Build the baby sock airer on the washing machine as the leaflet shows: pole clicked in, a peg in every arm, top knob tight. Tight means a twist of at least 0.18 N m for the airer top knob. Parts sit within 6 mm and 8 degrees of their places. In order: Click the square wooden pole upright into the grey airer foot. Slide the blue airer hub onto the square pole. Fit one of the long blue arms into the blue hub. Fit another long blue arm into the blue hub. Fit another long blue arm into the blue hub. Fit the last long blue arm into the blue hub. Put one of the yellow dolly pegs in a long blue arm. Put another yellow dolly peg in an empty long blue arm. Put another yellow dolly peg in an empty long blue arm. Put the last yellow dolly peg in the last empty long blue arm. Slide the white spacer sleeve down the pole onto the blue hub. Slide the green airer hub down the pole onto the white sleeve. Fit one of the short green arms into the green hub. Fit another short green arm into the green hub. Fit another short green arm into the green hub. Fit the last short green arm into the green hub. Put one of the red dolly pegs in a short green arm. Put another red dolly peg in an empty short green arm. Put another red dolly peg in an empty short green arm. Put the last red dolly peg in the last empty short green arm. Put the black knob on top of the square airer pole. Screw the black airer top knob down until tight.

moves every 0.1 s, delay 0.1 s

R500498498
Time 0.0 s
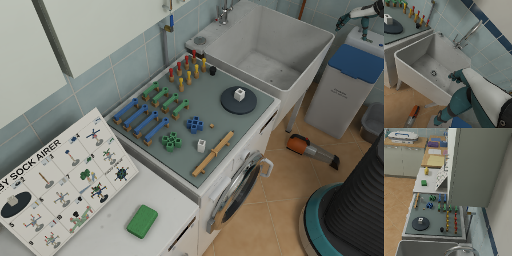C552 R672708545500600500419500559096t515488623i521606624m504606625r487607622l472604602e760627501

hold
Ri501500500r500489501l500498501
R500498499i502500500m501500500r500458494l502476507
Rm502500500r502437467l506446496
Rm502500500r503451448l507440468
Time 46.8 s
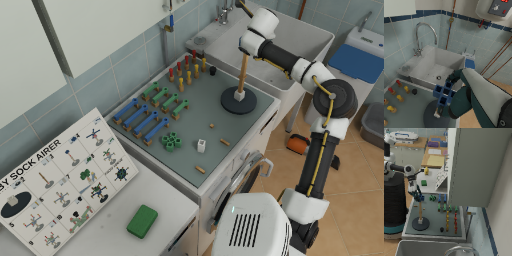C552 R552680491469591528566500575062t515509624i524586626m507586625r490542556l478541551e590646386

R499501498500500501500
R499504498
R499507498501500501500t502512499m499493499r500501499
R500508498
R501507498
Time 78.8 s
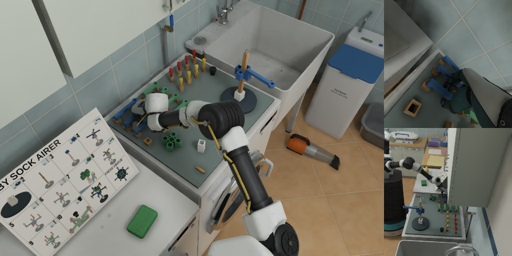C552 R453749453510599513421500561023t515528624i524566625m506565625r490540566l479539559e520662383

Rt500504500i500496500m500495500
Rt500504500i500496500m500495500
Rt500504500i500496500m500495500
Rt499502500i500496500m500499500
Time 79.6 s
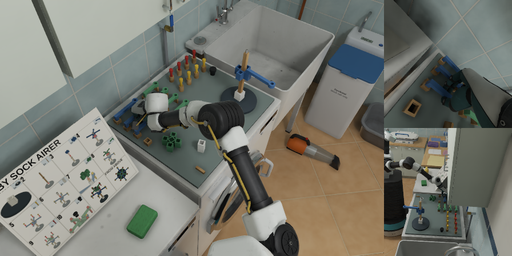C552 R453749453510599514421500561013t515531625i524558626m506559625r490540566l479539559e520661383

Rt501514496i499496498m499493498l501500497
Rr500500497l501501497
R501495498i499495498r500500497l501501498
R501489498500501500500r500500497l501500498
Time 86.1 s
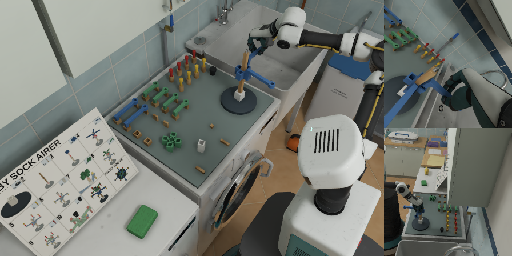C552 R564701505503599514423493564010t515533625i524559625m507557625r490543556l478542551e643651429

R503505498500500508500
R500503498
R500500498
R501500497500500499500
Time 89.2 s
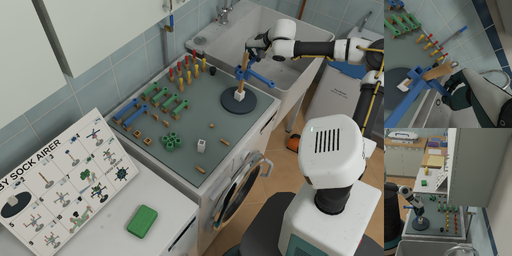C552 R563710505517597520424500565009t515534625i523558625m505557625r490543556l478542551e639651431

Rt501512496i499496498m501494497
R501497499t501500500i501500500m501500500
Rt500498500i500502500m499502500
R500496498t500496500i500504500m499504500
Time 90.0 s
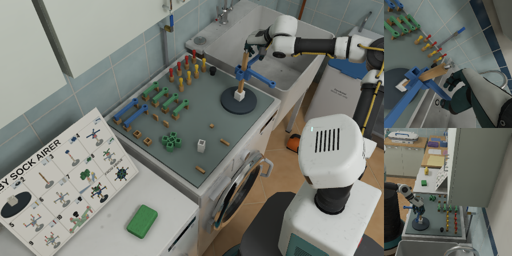C552 R564705505517597520424500565030t515524625i524569625m505568625r490540559l478540553e638648430

R520465469497507502500t500501500r500501504l501500505
R524465463497508502500
R525467461497508502500r500501503l501500504
R524469462497508503500r500500502
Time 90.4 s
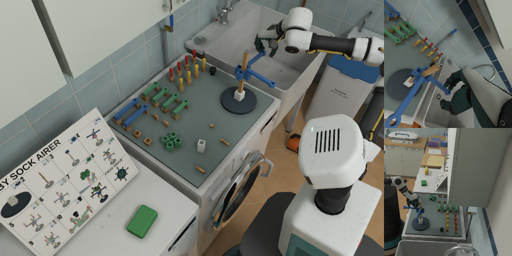C552 R572692493515598516430499572030t515524625i524569625m506569625r490541563l479539558e648649425

R521474468497506502500
R516480475498505501500r500499501
R511487483
Rr500499501
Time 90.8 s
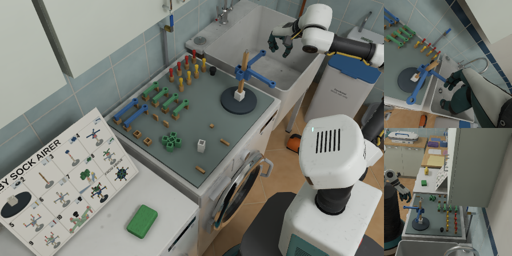C552 R580683482513598513437498577030t515524625i524569625m506569625r490541565l479539560e659655421

hold
hold
hold
hold
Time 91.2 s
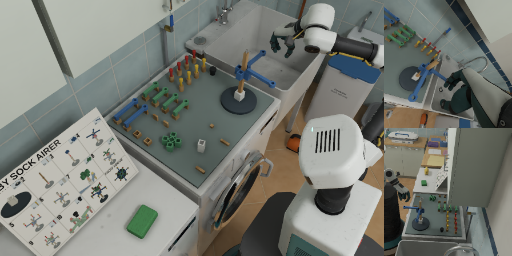C552 R580683481513598512437499578030t515524625i524569625m506569625r490540566l479539560e660656420

hold
B500500502
B501499510
B502499521
B503498533
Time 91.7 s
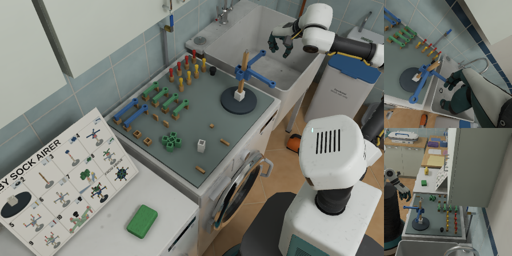C552 R578682481513598512435499576030t515524625i524569625m506569625r490540566l479539560e658656421

B504498543
B504497552
B505497560
B506497566
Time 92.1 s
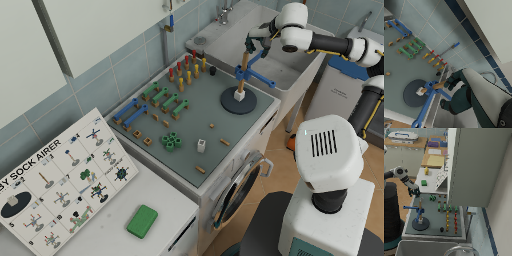C552 R555683479511598514425499566030t515524625i524569625m506569625r490540566l479539560e645656431

B506497572
B507496576
B507496577
B507496578
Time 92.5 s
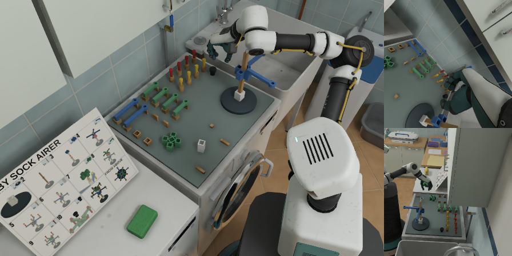C552 R521682471508598516412499548030t515524625i524569625m506569625r490540566l479539560e621655443

B506496576
B506496573
B506497568
B506497562
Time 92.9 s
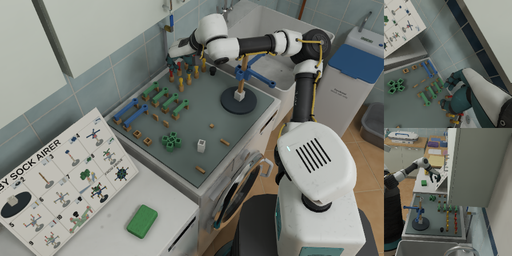C552 R488683455504598518404499527030t515524625i524569625m506569625r490540566l479539560e591655450

B505497554
B504498546
B503498536
B502498526
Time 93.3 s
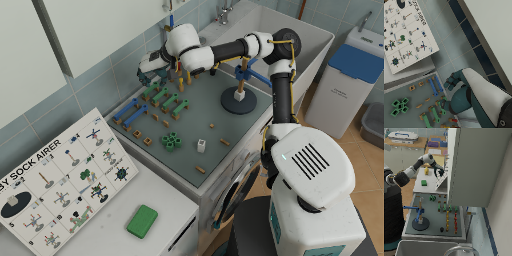C552 R468683439502598518401500512030t515524625i524569625m506569625r490540566l479539560e569655451

B501499514
hold
hold
hold
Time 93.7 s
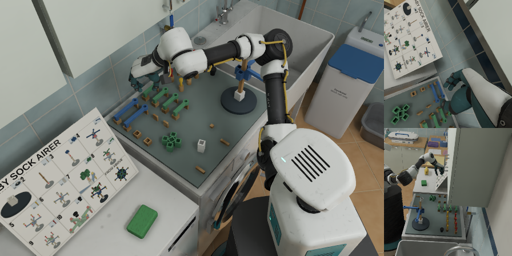C552 R464683435501598518400499508030t515524625i524569625m506569625r490540566l479539560e563656450

hold
hold
R494507501500502500500
R486516504499505500500
R478528508498509500500
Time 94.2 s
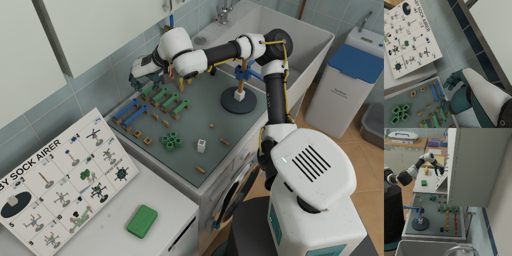C552 R464683435501598518400499509030t515524625i524569625m506569625r490540566l479539560e562656451

R474535511498511500500
R472541512498512501500
R472542514498512502500
R474542516498512503500
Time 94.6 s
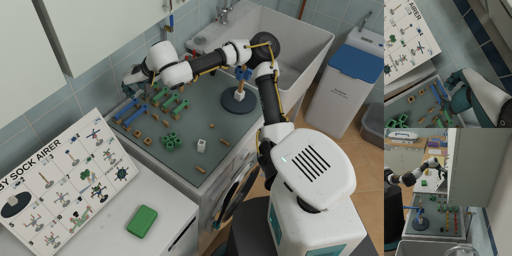C552 R454698440504599515403500523030t515524625i524569625m506569625r490540566l479539560e553661452

R475541519498512503500
R475539524497512502500
R475535529496512502500
R475532533496512503500
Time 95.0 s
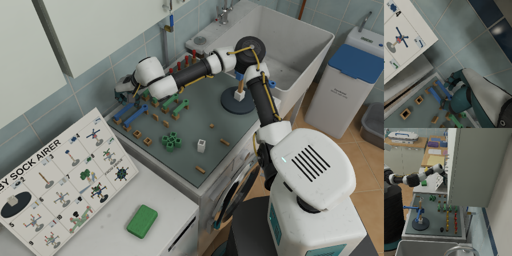C552 R443715448503599510408499539030t515524625i524569625m506569625r490540566l479539560e544664452

R476530535495511503500
R477528533495511503500
R479526529496511503500
R483521521497509502500
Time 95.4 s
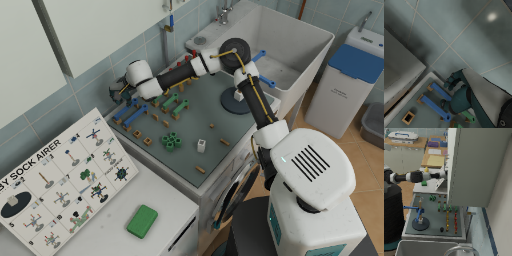C552 R433729461502600502415501553030t515524625i524569625m506569625r490540566l479539560e533662447

R489515512498506502500
R495506504500504501500
hold
R501497499
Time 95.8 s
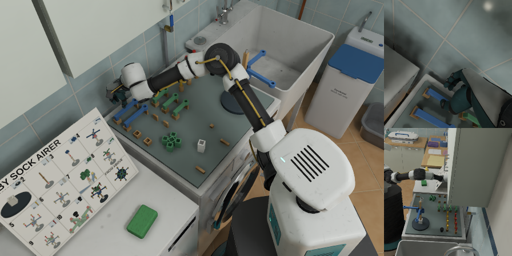C552 R427737467501600499421501561030t515524625i524569625m506569625r490540566l479539560e525662442

hold
hold
R502507499
R502516499499500501500
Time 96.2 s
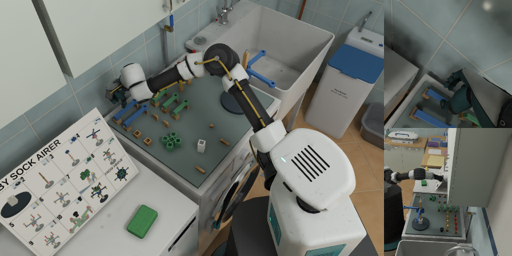C552 R427737467501600500421501562030t515524625i524569625m506569625r490540566l479539560e524661442

R502522499
R502521499
R502518499
R502514499
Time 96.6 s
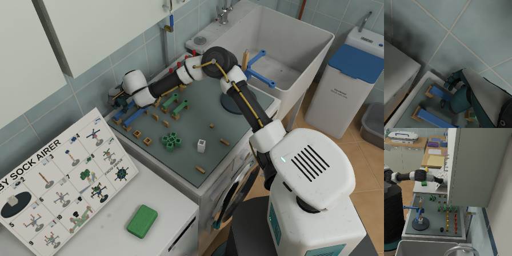C552 R427746467500600499421501562030t515524625i524569625m506569625r490540566l479539560e523665443

R502507499
hold
hold
hold
Rt500506500i500496500m500495500
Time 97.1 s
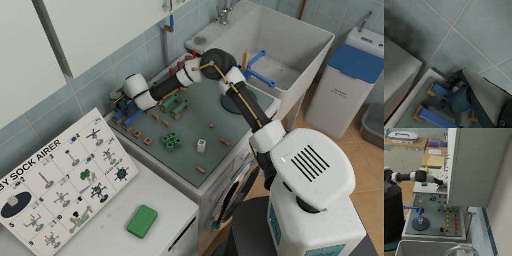C552 R427749467500600498421501562030t515524625i524569625m506569625r490540566l479539560e522667443

hold
Rt500506500i500496500m500495500
Rt500505500i500496500m500495500
Rt500505500i500496500m500495500
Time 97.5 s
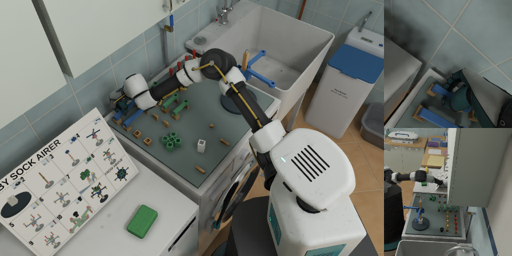C552 R427749467500600498421501562019t515531625i524565625m506564625r490540566l479539560e522667443

Rt500505500i500496500m500495500
Rt500506500i500496500m500495500
Rt500500499i500496500m500500499
Rt500503499i500499500m500498499
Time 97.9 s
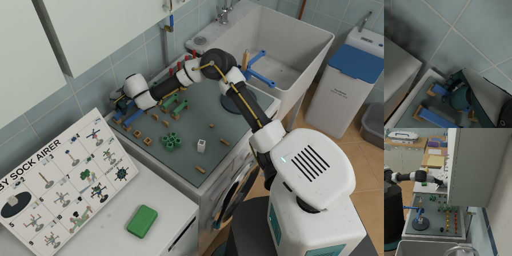C552 R427749467500600499421501562011t515534626i524560625m506560626r490540566l479539560e522667443

Rt501508497i499499499m500496498r500500499l500500499
Rt501513496i499497498m500494498r500500497l500500497
Rt501515495i499495498m500493497
R501495499t501514496r500500497l501500497
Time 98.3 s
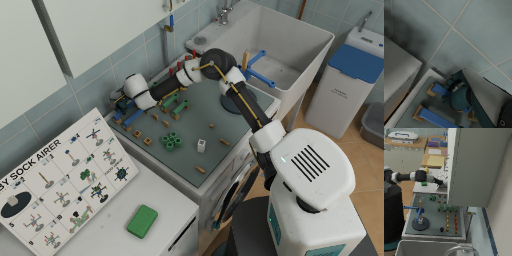C552 R427749467500600499421501562010t515535624i524560625m506560625r490540564l479539558e522667443

R501488499t501513496r500500497
R501479499r500500497l501500498
R502471498r500500497l500500498
R505470494501497499500
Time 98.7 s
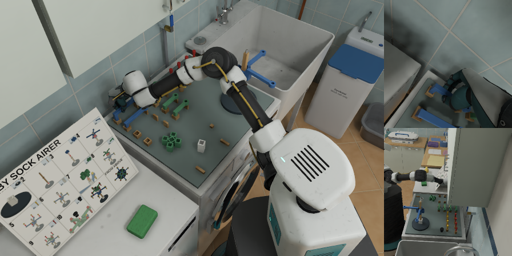C552 R427744468500600498421501562010t515536624i524560625m507560625r491540561l479539555e523665443

R511473486501490498500r500501497l500500498
R516478478501484497500
R519480472501482497500
R520480467501481496500r499501499l500501499
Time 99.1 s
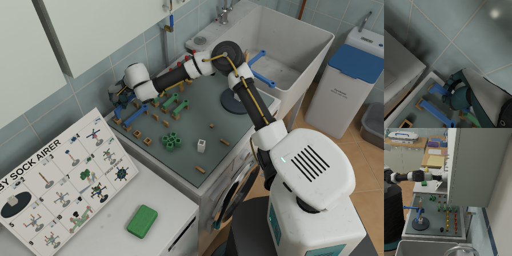C552 R431734462503600500413502549010t515536624i524560625m507560625r491541558l479539553e530663446

R520480464501480495500
R521480463501480494500
R521480464501481494500r500501499l500501499
R522481465501481495500
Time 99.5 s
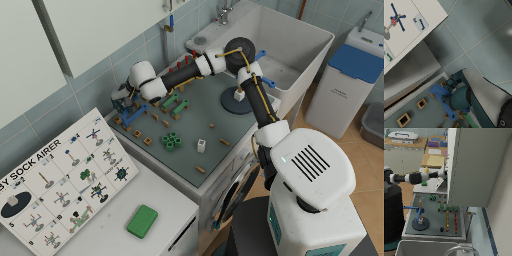C552 R439727448509600504403507524010t515536624i524560625m507560625r490541557l479541552e539663450

R523481466501481495500
R524482469500481495500
R525481472500481495500
R525481475499481495500
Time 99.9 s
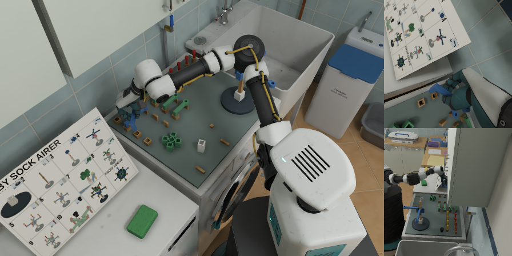C552 R448720435513599508401514498010t515536624i524560625m507560625r490542556l478541551e544662451

R526480479499480494500
R526479483499481494500
R526478486498481494500
R527478488498481495500
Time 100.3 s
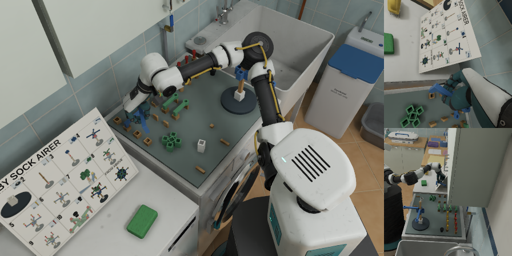C552 R458712428518598512406521471010t515536624i524560625m507560625r490542556l478541551e550659451

R527478489498481495500
R528479489497481495500
R528478490497481495500
R528479490497481495500
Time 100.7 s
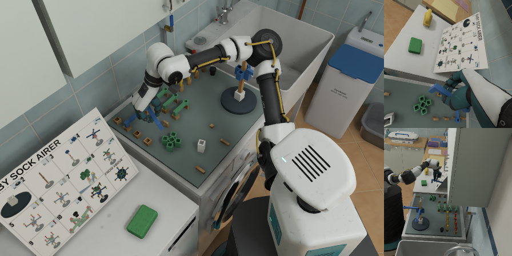C552 R469704424521597514419525447010t515536624i524560625m507560625r490542556l478541551e555656450

R527480491498482495500
R524483492498485496500
R518486494498489497500
R511491496499493498500
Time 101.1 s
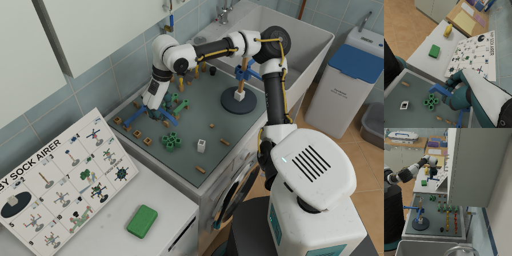C552 R479698421522596517435527429010t515536624i524560625m507560625r490542556l478541551e560651448

R505495498
hold
hold
hold
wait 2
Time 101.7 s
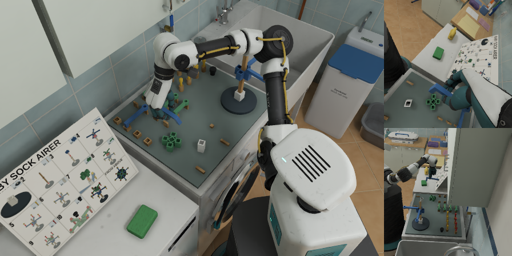C552 R481696421523596517439528426010t515536624i524560625m507560625r490542556l478541551e561650447

R499498498
hold
R500498499
hold
hold
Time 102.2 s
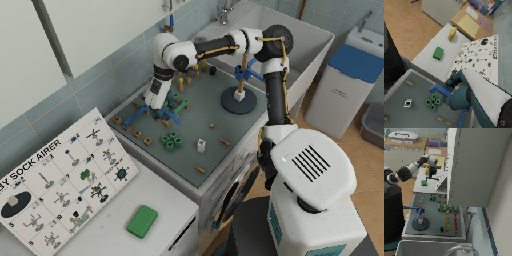C552 R481696420523596517439528426010t515536624i524560625m507560625r490542556l478541551e561649446

B499500499
B494496493
B485490480
B476486468
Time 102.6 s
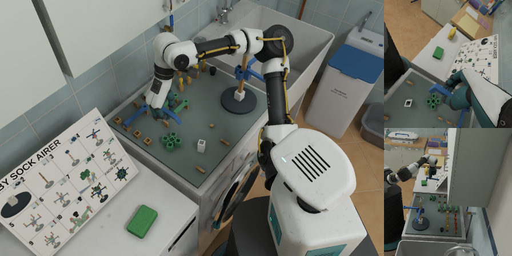C552 R482696421523596517438528427010t515536624i524560625m507560625r490542556l478541551e562649447

B470483462
Rt500512497m499492497r500501499 B470483463
B477486471
B487492483
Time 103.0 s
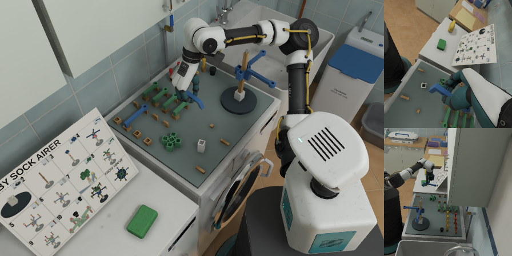C552 R504696441524596514431527433010t515535625i524560625m507560625r490542556l478541551e585651458

B494495491
B495492488
B490484478
B485477469
